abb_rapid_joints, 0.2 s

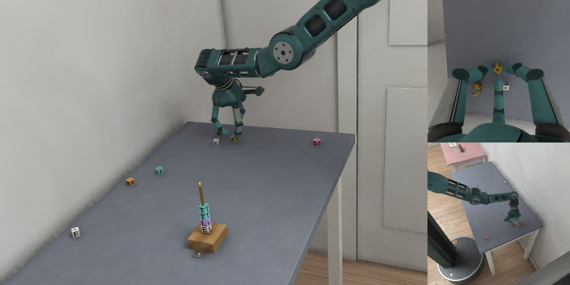R joints -6 43 41 -40 -86 -86, 599 -18 34, 0 0 -100, -10 100 0, 25, tips 0 -21 153, 18 10 153, -18 10 153. Torso joints 717. Camera -310 957 644, 64 -63 -43, -73 -67 -12
MoveAbsJ [-5.8,43.0,41.4,-40.2,-85.9,-86.2], vmax, fine, tool0;
g_MoveTo 25.1;
Set_thumb [0.0,-20.9,152.6];
Set_index [17.9,10.3,152.7];
Set_middle [-18.1,10.5,152.8];
Set_torso [717.0];

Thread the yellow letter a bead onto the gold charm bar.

MoveAbsJ [-5.8,44.0,36.7,-40.4,-83.1,-83.8], vmax, fine, tool0;
g_MoveTo 15.6;
Set_thumb [0.0,-15.9,152.6];
Set_index [13.0,7.4,152.7];
Set_middle [-13.2,7.5,152.8];
